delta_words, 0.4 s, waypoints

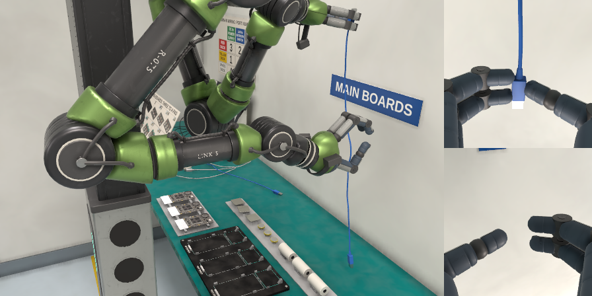R 311 295 792, 92 -20 35, -18 -98 -7, 21, tips 0 -20 129, 12 18 131, -12 19 131. L 308 79 983, 95 21 23, -24 0 97, 9, tips 0 15 130, 12 -12 130, -12 -12 130. Base. Camera 1557, 0 38 93, 100 0 0

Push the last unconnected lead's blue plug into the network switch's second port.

R right 0 tipaway 0 open 1t500499500i500500500m500500500 L right 0 close 9t500495498i500505497m500503499 B500500500
